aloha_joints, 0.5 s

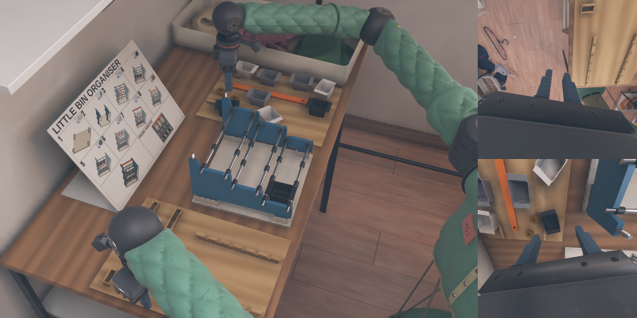R joints 91 77 -76 100 93 -105 27, 691 -614 163, -1 0 -100, 8 100 0, 68. L joints 120 32 -112 89 -66 86 13, 841 133 226, 0 1 -100, -62 -79 -1, 22. Torso joints 486. Camera 679 604 1105, -1 -69 -73, -100 2 0
[2.089, 0.565, -1.948, 1.554, -1.148, 1.498, 0.228, 0.20, 1.589, 1.351, -1.322, 1.739, 1.621, -1.830, 0.477, 0.62, 0.486]

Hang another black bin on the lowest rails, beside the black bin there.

[2.087, 0.566, -1.949, 1.557, -1.150, 1.495, 0.229, 0.20, 1.488, 1.374, -1.367, 1.718, 1.563, -1.687, 0.405, 0.62, 0.489]
